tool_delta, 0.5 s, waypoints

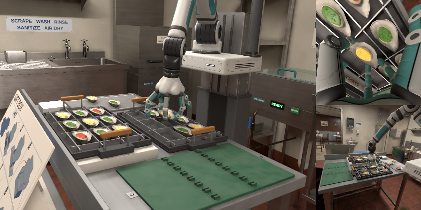R 47 329 1076, -5 100 8, 39 10 -92, 64, tips 0 -60 146, 111 -36 129, 19 26 148, -17 23 148, -69 -22 147. Base. Camera 377, 1 26 96, 100 -3 0

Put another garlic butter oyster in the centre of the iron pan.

R503505501500500500485t500509499i500500500m493494497r507494497l500500500 B500500500
